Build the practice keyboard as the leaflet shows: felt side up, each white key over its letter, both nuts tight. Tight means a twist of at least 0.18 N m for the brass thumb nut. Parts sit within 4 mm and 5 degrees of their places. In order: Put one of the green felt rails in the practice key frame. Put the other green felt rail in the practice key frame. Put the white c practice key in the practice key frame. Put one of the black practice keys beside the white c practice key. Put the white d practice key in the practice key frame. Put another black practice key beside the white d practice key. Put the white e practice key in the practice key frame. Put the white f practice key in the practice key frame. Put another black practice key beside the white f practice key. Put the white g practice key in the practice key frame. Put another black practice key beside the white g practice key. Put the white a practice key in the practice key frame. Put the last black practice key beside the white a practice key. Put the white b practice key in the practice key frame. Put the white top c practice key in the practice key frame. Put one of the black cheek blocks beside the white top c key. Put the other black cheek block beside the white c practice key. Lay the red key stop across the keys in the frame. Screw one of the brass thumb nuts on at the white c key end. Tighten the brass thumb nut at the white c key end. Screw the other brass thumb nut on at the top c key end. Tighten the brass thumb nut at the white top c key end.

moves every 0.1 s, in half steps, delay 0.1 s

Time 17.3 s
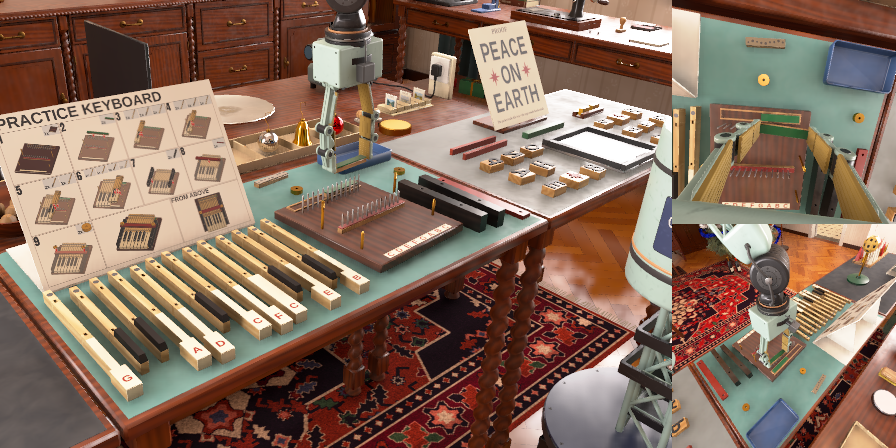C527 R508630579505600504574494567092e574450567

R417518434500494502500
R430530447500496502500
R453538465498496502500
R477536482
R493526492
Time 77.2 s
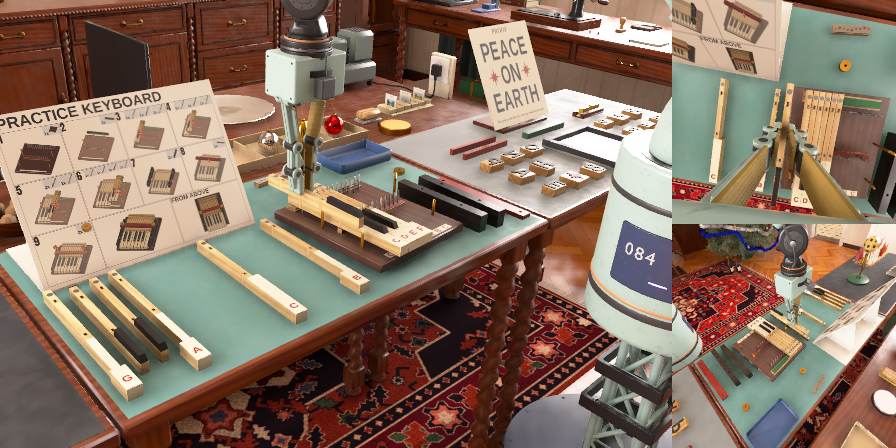C527 R490626539498600499572502570011e550441532

R582486578504498496500
R576498574
R567512565
R550526550
R530532528502498496500
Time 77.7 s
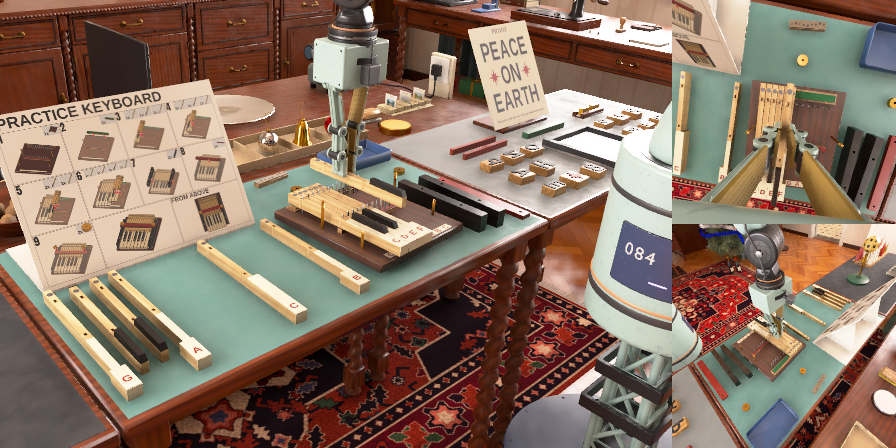C527 R509626557498600499571502571011e560434545

R513528511
R502518502
R500508500
hold
hold
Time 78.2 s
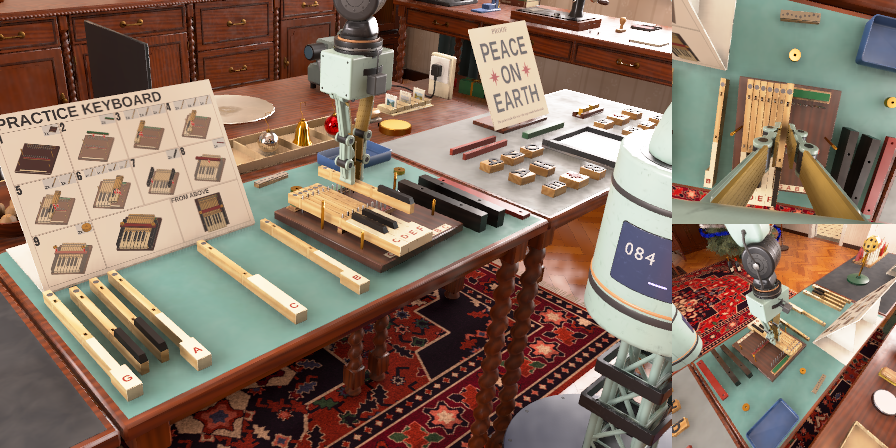C527 R512631559500600500570500571011e557437548

hold
R500504502
R500510502
R500516500
R500520500
R500524500
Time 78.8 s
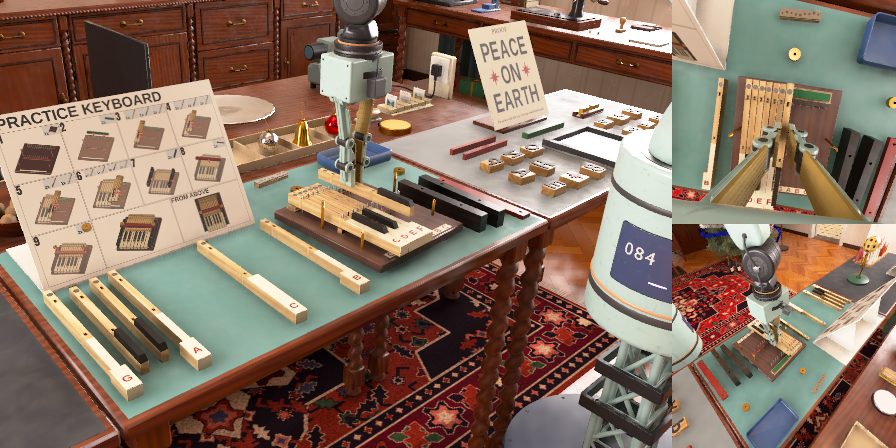C527 R512633560500600500570500571011e555439548

R500524500
R500520500
R500514500
R500508500
hold
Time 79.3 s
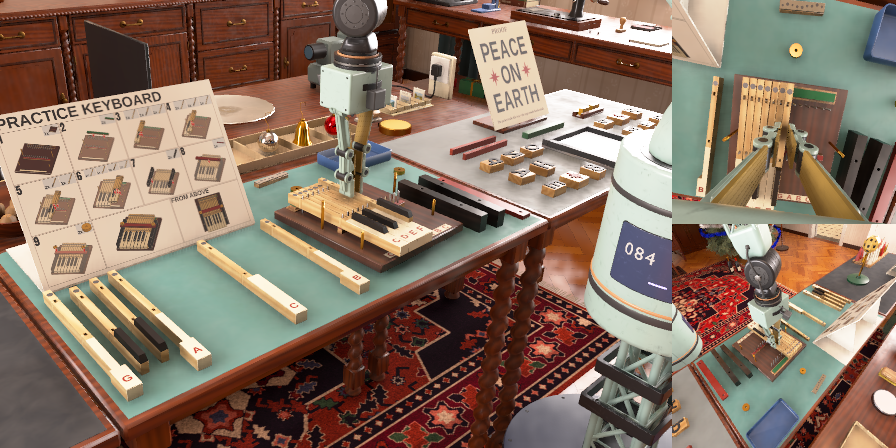C527 R512638560500600500570500571011e552442549

hold
R500500500500500500510
R500500500500500500507
hold
hold
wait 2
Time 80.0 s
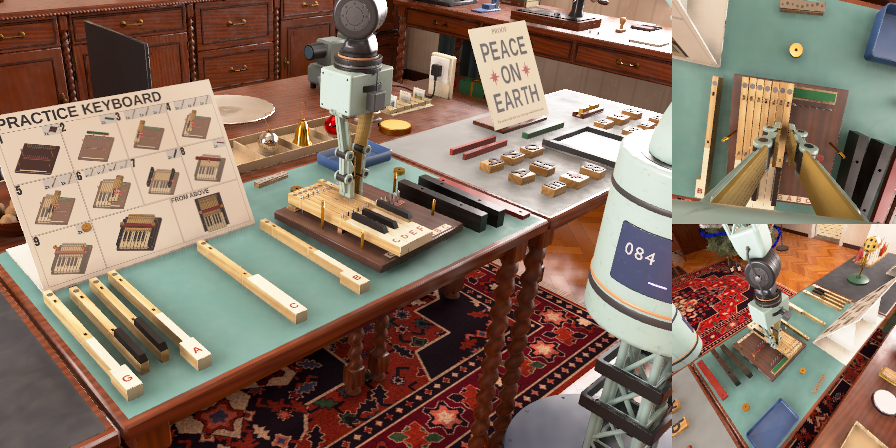C527 R512638560500600500570500571011e551443549

hold
hold
R498496500
R492478495
R483458483
R459452461
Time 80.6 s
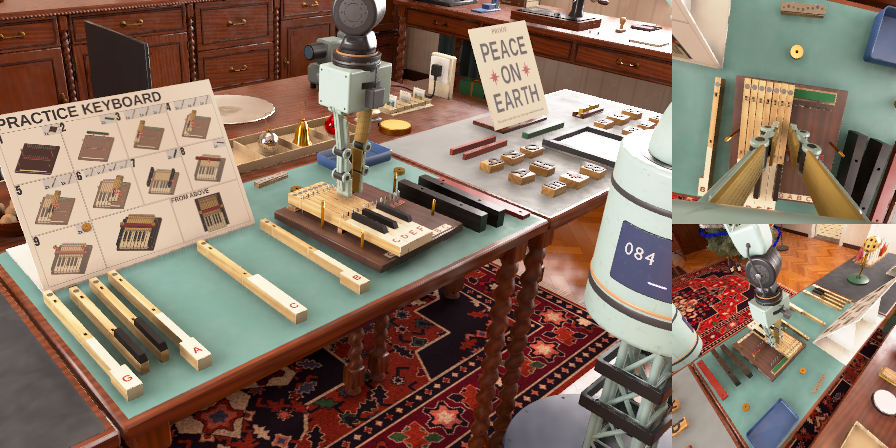C527 R511636559500600500570500571019e552442549

R435462441500502498500
R418482426
R414496420
R414506418
R412510418498502502500
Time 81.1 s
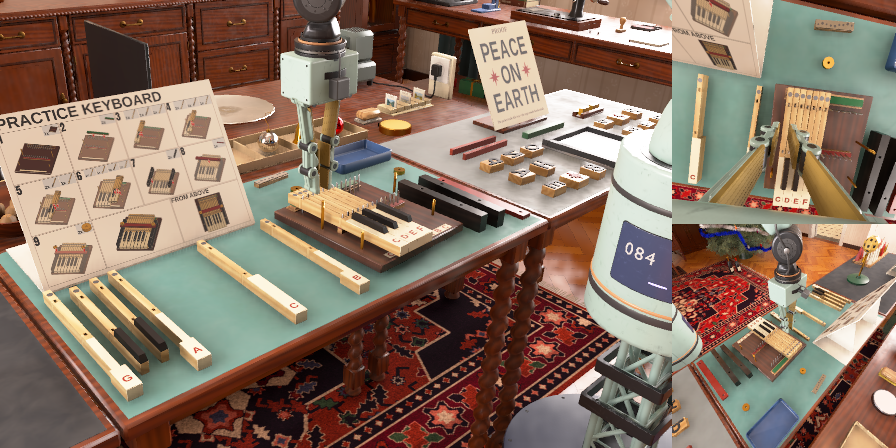C527 R493629542501600501571499570019e551441536

R412510418
R412510418
R412510420
R412512420
R412512420498502504500
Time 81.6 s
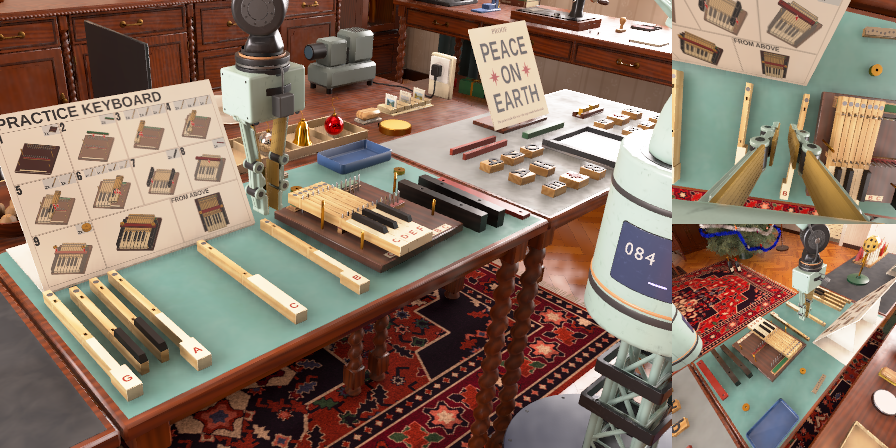C527 R470631522502600501572498570019e540450522

R412512418
R414510418
R412512418
R412512418496502504500
R412512420
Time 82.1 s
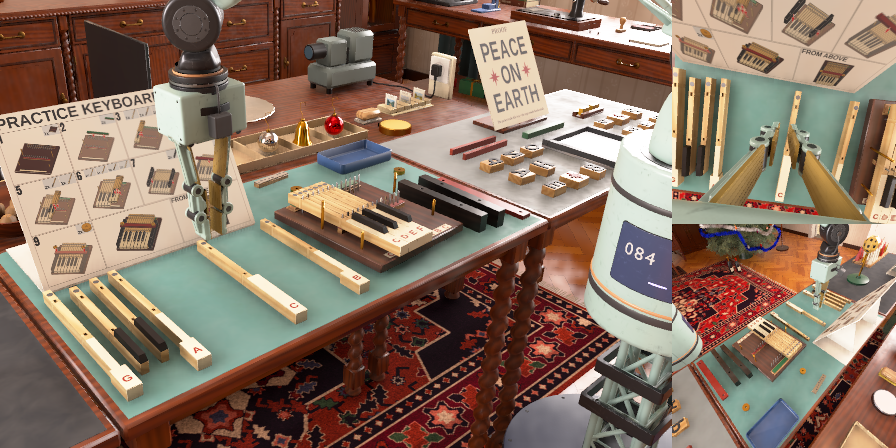C527 R448633501502600501572498569019e530463509

R412512420
R412510418
R412512418
R412512420498502506500
R412514420
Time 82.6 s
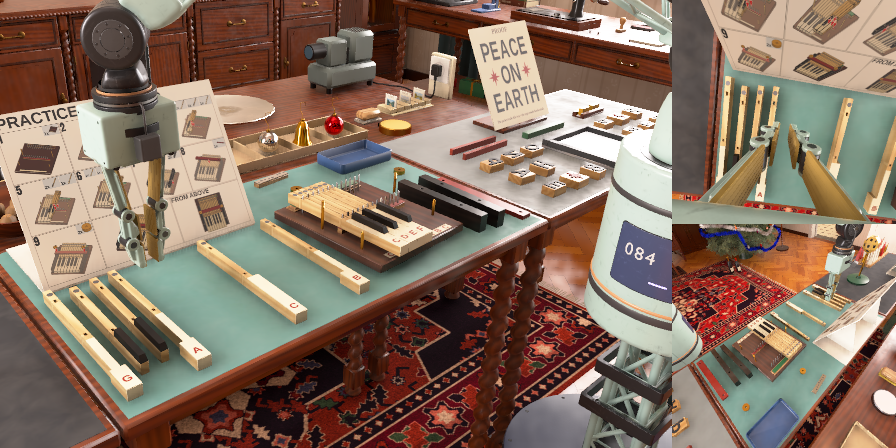C527 R426635481502600501573498568019e520481498

R414516420
R418518426
R429520435498502504500
R446522454
R464524469
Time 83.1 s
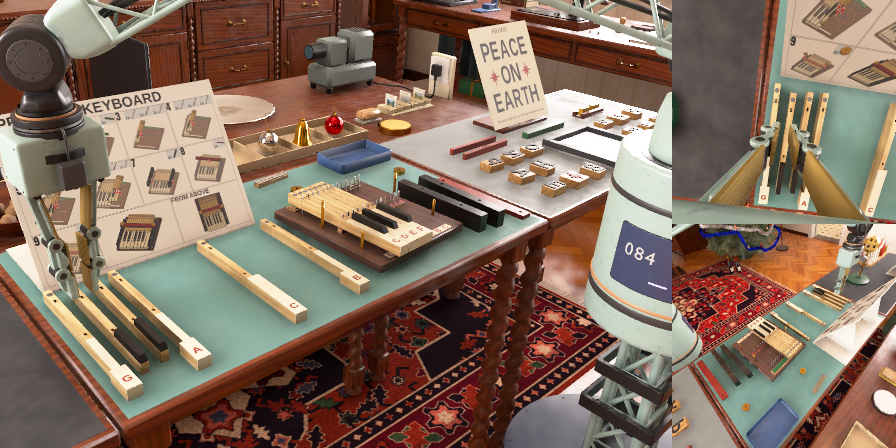C527 R406639462502600501574497567019e511507487

R483518487
R492510497
R498504502
hold
R500502500498500502500
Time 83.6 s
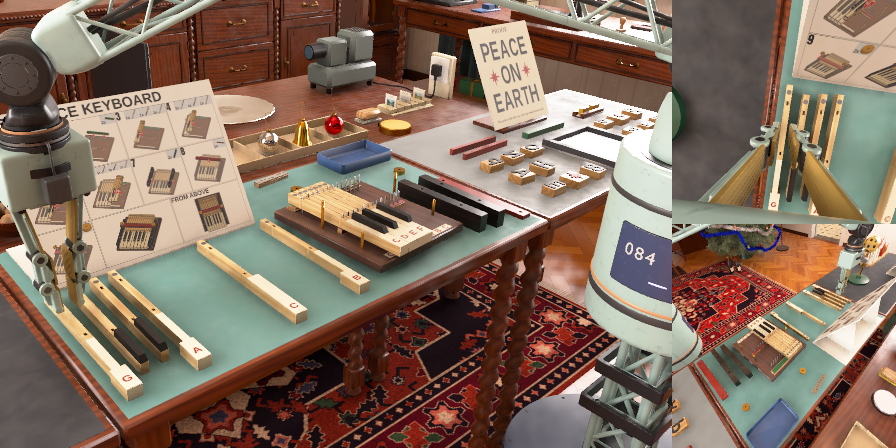C527 R403642460501600501574499567019e509515484

hold
hold
hold
R500510500
R498518500
R498526500
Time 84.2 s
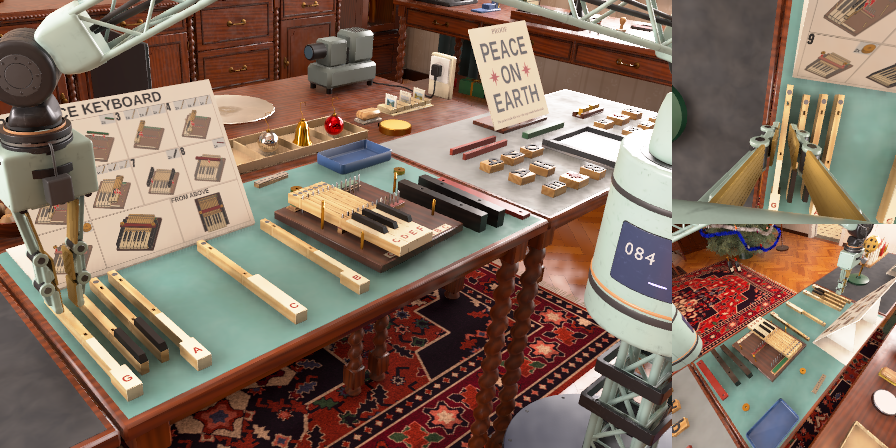C527 R403642459500600500574500567019e509514485

R500524500
R502520500
R500516500
hold
hold
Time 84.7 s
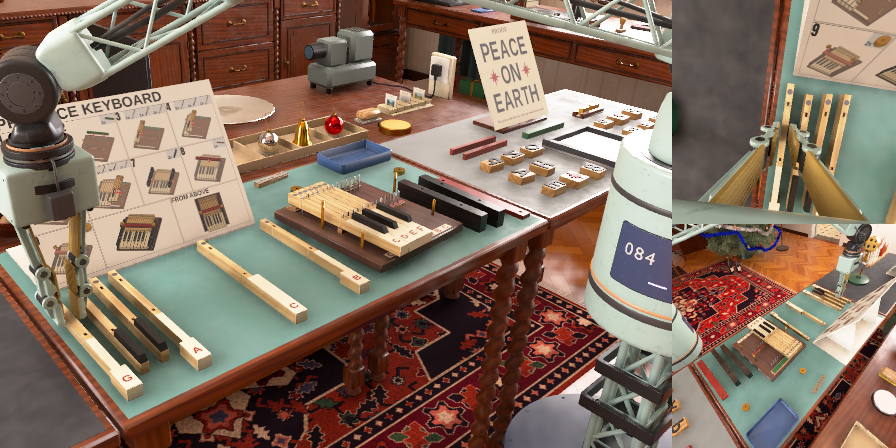C527 R403648459500600500574500567019e508517485

hold
R500500500500500500481
hold
hold
hold
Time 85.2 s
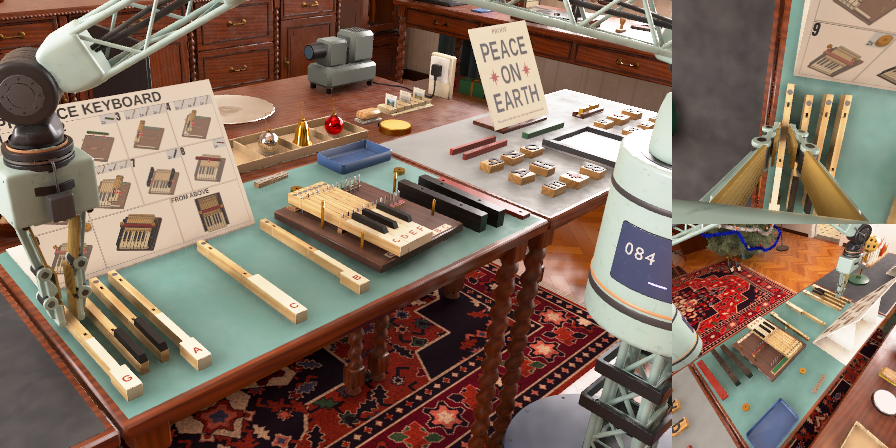C527 R403648460500600500574500567012e508518485

R500496500
R504476502
R509450507
R526428524
R543422541
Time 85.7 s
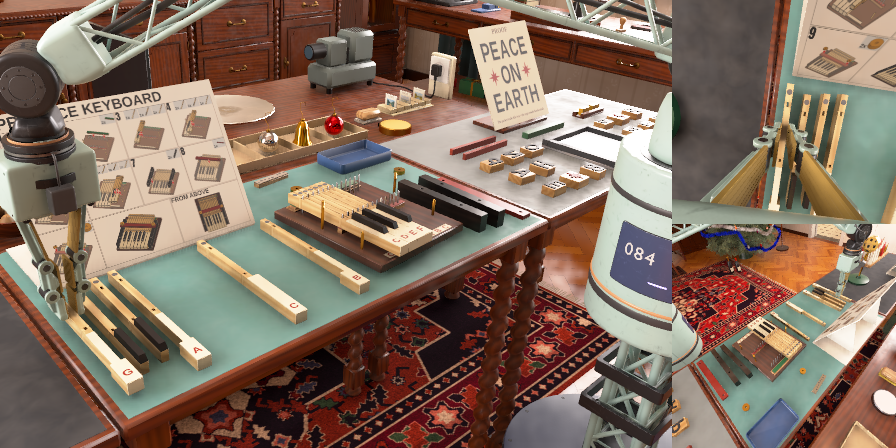C527 R403644460500600500574500567011e510513485

R565436559
R575454568
R582476576502498496500
R584486580
R586492580502498494500
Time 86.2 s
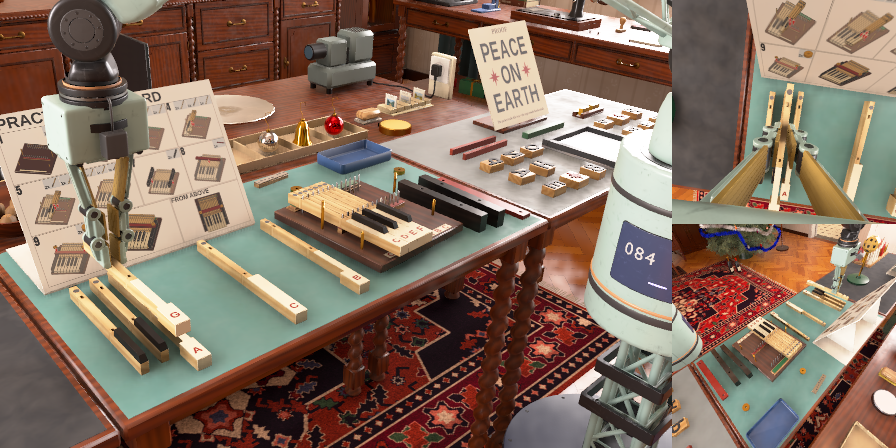C527 R419630475497600499574502567011e520483494

R586494580
R586494578
R584496578
R584496580502498494500
R586496580
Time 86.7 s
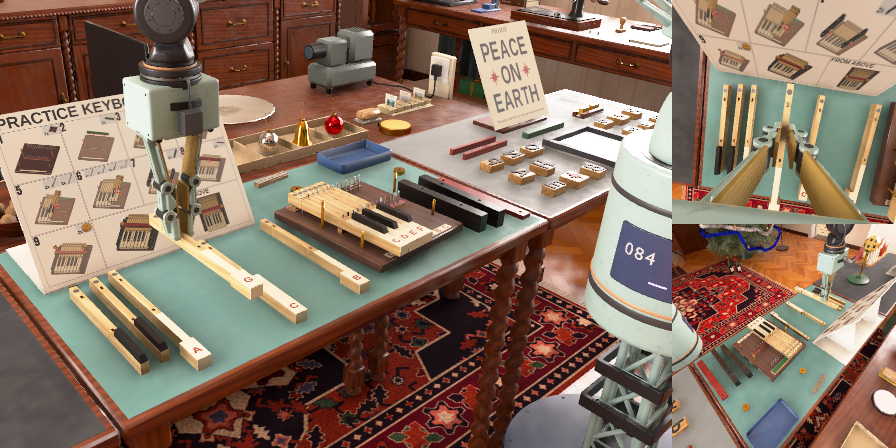C527 R441629495498600499573502568011e530464506

R586494580
R584494580
R584494580502498496500
R584496580
R584496580
